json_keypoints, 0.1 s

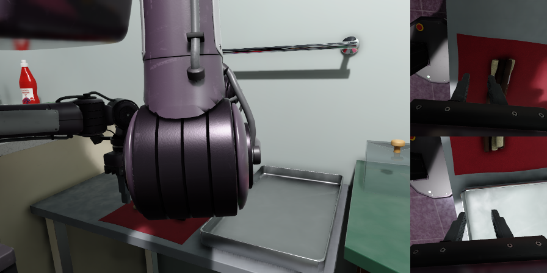R 323 -151 832, 0 0 -100, 100 -3 0, 46. L 327 97 781, -1 -1 -100, 100 -3 -1, 32. Base. Camera -218 -392 1104, 86 44 -25, 44 -90 -4
{"right": {"points": [322.6, -150.9, 951.7, 290.0, -149.7, 831.7, 355.5, -151.7, 831.7]}, "left": {"points": [327.7, 99.1, 901.4, 352.8, 96.6, 781.3, 300.8, 98.3, 781.6]}, "base": [0.0, 0.0, 0.000]}

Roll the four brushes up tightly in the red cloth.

{"right": {"points": [322.9, -150.9, 951.6, 290.3, -149.7, 831.6, 355.8, -151.7, 831.6]}, "left": {"points": [309.9, 114.7, 898.0, 335.1, 112.6, 777.8, 283.1, 114.2, 778.2]}, "base": [-0.2, -0.1, 0.000]}
